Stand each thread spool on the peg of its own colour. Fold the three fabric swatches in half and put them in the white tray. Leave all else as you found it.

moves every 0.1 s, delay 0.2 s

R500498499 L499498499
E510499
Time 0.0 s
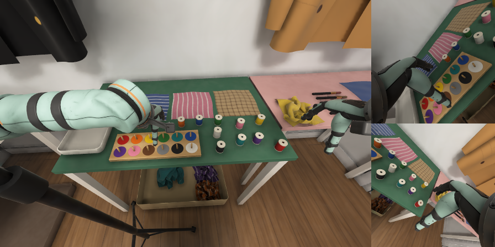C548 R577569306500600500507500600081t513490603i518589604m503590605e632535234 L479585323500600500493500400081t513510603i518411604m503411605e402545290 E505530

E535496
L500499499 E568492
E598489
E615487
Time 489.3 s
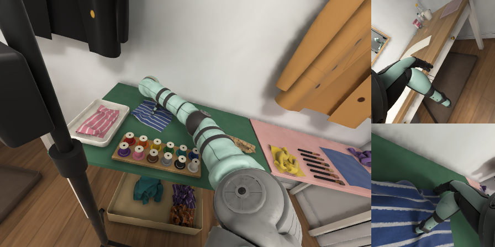C539 R501619413502600504582496558081t513484600i518587605m504587605e533571342 L365580260500600500589500454081t513510603i518411604m503411605e395548175 E445530

R505499497500507500500
R505500498500507500500t500506502
R505500498500507500500t500507502m499500500
R505500498500506500500t501508502
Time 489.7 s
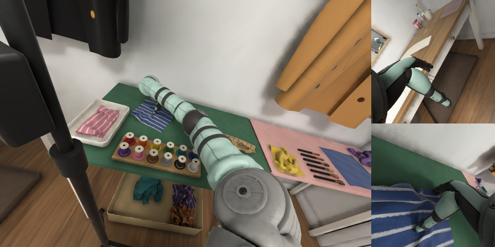C539 R502619413502600504588497548081t513487602i518587605m504587605e530571342 L365580260500600500589500454081t513510603i518411604m503411605e395548175 E445530

Rt501508502
Rt501508502
Rt501508502
Rt502508502
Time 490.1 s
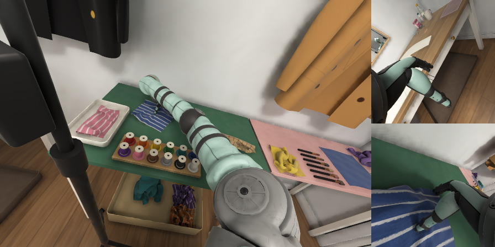C539 R503619413502600503591497541081t512489603i518587605m504587605e527570342 L365581260500600500589500454081t513510603i518411604m503411605e396548175 E445530

Rt502509502
hold
R502498499t501507502i500492500m500494500
Rt500505501i500487500m500488500
R502498499t500503501i500487500m500488500
R502495498501500499500i500489500m500488500
R502493498m500495500
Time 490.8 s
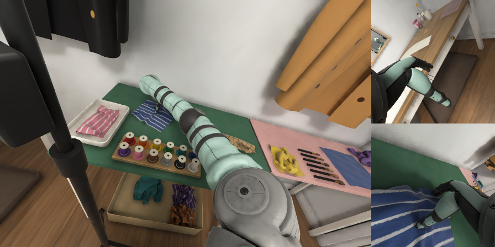C539 R503619413502600503591497541071t512493604i518575605m503578605e527570342 L365580260500600500589500454081t513510603i518411604m503411605e395548175 E445530

R501492498m500495500
R501492498500496500500t500504501i500498500m500499500
R501492497499489500500t500513502i500493500m500497500
R501492497499484500500t500504500i500499500
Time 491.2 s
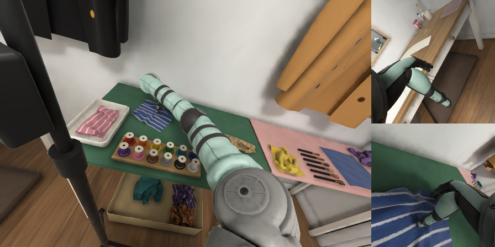C539 R503617413502600504590496543062t513496605i518569605m503571605e529570342 L365580260500600500589500454081t513510603i518411604m503411605e395547175 E445530

R501492498499483500500t500507499i500501500m500498500
R501492498499482500500t500505498
R500492498499482501500t500507499m500499500
R500492498499483501500t500503500i500496500m500497500
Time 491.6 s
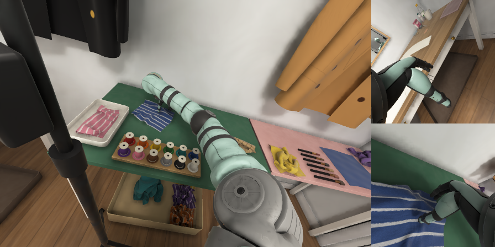C539 R503614413502600503578497562052t513504605i518567605m503569605e537570343 L365580260500600500589500454081t513510603i518411604m503411605e395548175 E445530

R500492498499483500500t500502500i500501500m500499500
R500493499499482500500t500502500i500501500
R500493499499482500500m500501500
R499492498499483500500
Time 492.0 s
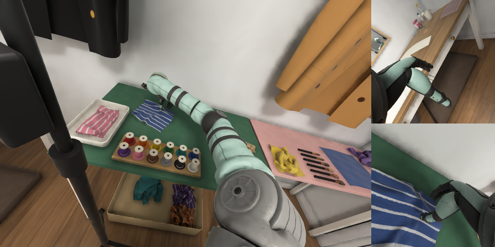C539 R503612412501600502558498581046t513508605i518567605m503568605e546569343 L365580260500600500589500454081t513510603i518411604m503411605e395548175 E445530

R498492497499483501500
R499493498499483501500
R499493498499483500500
R498493498499482500500
